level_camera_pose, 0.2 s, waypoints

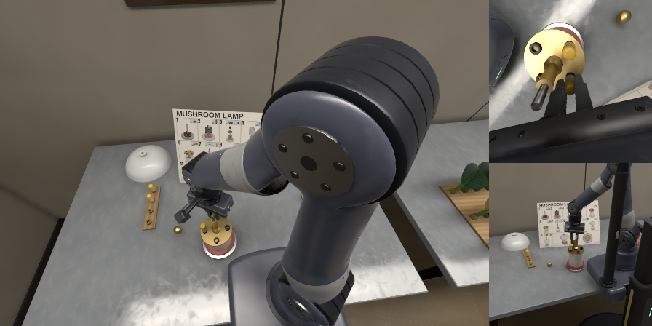R -89 592 256, 0 100 0, -92 0 39, 15. Base. Head -7 53. Camera 749, 0 80 60, 100 0 0
R478648314500600500408500539015 B500500500 E500500

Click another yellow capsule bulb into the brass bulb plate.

R478647314500600500409500540028 E497496
